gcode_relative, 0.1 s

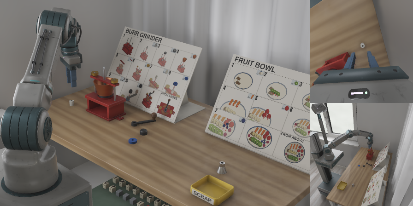R 548 469 104, 0 1 -100, 30 95 1, 37. Camera -546 -1069 858, 65 64 -41, 70 -71 1

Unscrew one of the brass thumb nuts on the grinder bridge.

G91 G1 X2.8 Y-11.6 Z23.8 A0.0 B-0.1 C-9.0 S36.7
